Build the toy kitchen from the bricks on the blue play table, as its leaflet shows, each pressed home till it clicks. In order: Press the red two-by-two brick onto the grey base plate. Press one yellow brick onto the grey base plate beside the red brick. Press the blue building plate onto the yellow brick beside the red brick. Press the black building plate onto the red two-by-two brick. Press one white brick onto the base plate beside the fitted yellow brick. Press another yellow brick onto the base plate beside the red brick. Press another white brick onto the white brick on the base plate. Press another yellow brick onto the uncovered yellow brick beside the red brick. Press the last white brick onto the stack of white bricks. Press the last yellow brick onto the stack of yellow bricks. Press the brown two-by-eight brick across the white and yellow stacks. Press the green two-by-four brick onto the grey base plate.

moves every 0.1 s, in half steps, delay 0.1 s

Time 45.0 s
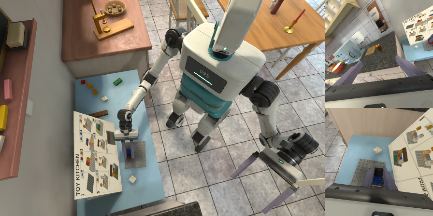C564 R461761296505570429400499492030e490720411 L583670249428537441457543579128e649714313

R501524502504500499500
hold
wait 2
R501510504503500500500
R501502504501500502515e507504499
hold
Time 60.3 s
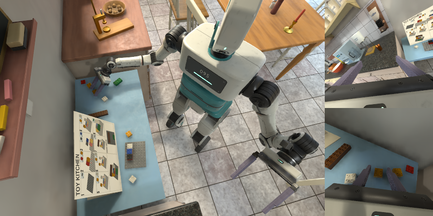C564 R386766412441571461445500583060e500719452 L583670249428537441457543579128e649714314

R500500500
hold
R500500500500500500460
R500500500500500500460
R500500500500500500460
hold
R500500500500500500460
R500500500500500500465
hold
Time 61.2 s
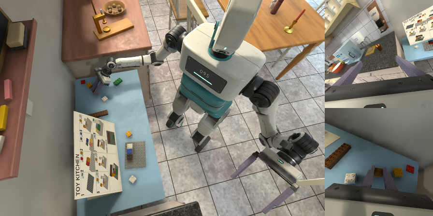C564 R386766412441571461445500583030e500719452 L583670249428537441457543579128e649714314

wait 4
R500486500
R500466497500498500500
R505438493500490500500
R510416487498484501500e486484524
R519404472497478503500e485484523
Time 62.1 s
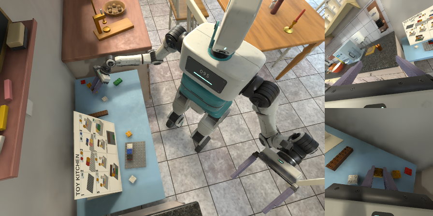C564 R386759412442570459442500582030e499718454 L583670249428537441457543579128e649714314

R531404455497474503500e483484521
R544416439498474501500e487486513
R554434426498476501500
R561454413497476503500
R564470410497476503500
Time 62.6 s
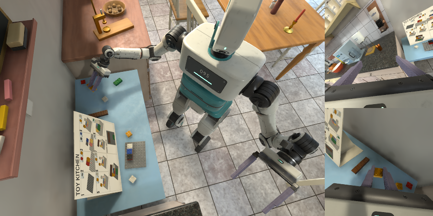C564 R396735398451569446426500567030e496714458 L583670249428537441457543579128e649714314

R566482406496478501500
R567490405497478500500e501514476
R566494403497480500500
R563496403497480500500
R563500403498480501500
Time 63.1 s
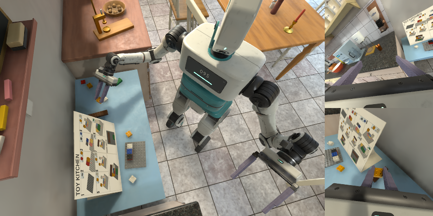C564 R414730373462567436414500551030e496717454 L583670249428537441457543579128e650714313

R563502403498480501500e494514461
R560502403497482500500e492514452
R558504402499482498500e489510448
R558506402502482499500e485508443
R556508401503484500500e485506437
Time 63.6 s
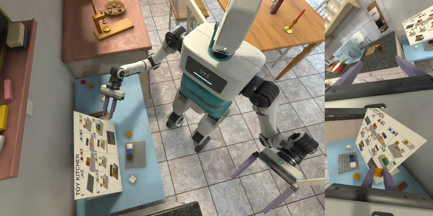C564 R430731345474566430406500535030e493720443 L583670249428537441457543579128e650714313

R554508401502484499500e490504433
R554510401502484499500e493502431
R554512401502484499500e495502430
R552514402502486499500e498500427
R550520403502484499500e502496429
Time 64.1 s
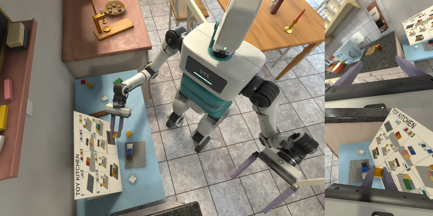C564 R445733318485568428402500520030e490721424 L583670249428537441457543579128e650714314

R550530406501482502500
R548544410501482502500
R544558418502480499500
R534576440502478499500
R524588463503478500500e505494471
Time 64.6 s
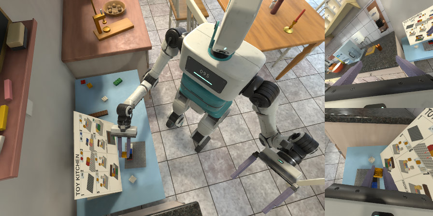C564 R459744292498570428400500503030e491719406 L583670249428537441457543579128e650714313

R512580483503486500500
R503560495500494500500
R501538502
R500522503
hold
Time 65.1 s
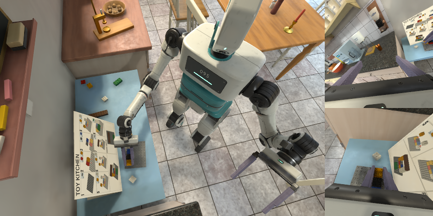C564 R462761287506571429400500492030e492718402 L583670249428537441457543579128e650714313

hold
hold
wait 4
R501502502
R501504504
hold
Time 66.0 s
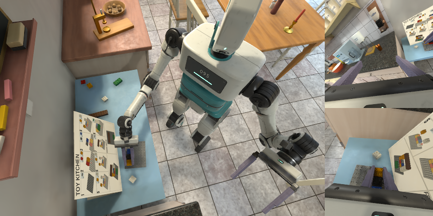C564 R462763287506571429400500492030e492718402 L583670249428537441457543579128e649714313

R500502500
R500504500
R502504499
R500508500
R500514500502498499500
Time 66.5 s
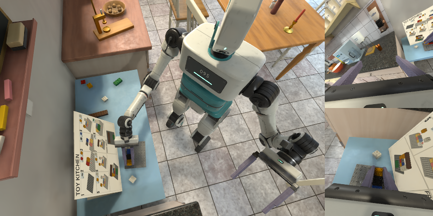C564 R462763287505570429400500492030e492718402 L583670249428537441457543579128e649714313

R501520502503498500500
R501522502504500502500
R501520502
hold
hold
R500524503
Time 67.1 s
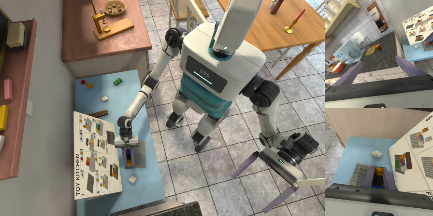C564 R462764287506570429400500491030e492718402 L583670249428537441457543579128e649714314

R500528503506500501500
hold
hold
R502530506
R502532506
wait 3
R502534506
hold
hold
R501518502503500500500
R500504500503500500516
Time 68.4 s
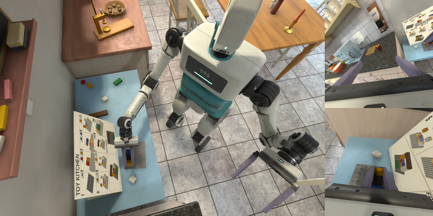C564 R462764287506570429400500491030e492718401 L583670249428536441457543579128e649714314

R500502500
R500500500500500500500
R500500500
hold
hold
R500488500
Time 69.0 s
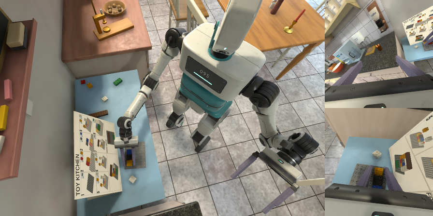C564 R462764287506571430400500491046e491718401 L583670249428537441457543579128e650714313

R498472501500502500500
R493450513500510500500e504506512
R483436529500516500514e506512523
R470440555500520500500e503512542
R459452577500520500500e498512558
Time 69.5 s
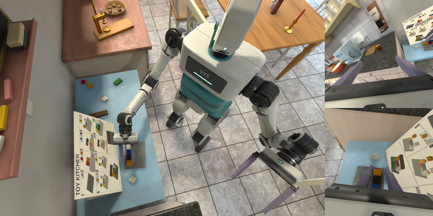C564 R460754290501571429400500498046e492719404 L583670249428537441457543579128e650714313

R455466588500518500500e495510568
R454476593500514500500e495508571
R453482594500512500500e495504571
R453486594500512500500e497500569
R453488594500514500500
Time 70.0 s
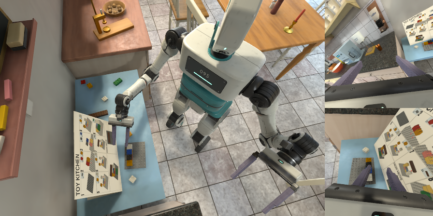C564 R448745314490570430401500514060e491721422 L583670249428537441457543579128e650714313

R453488594500516500500
R453488594502516499500
R453488594502516499500e509492559
R453488594500518500500
R453488594500518500500
